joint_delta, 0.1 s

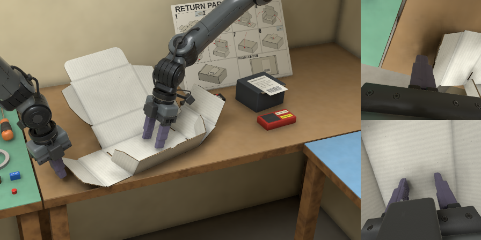R joints 17 27 -86 85 -24 -40 21, 193 -32 18, 2 28 -96, 100 -6 0, 51. L joints 31 55 -101 93 -22 -20 -73, 212 268 36, -1 -22 -98, -5 -97 22, 0. Torso joints 686. Base. Camera -847 821 917, 63 -58 -53, -67 -74 2

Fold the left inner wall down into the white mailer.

R498494496483513511493501 L497494500486504512495501 B500500500
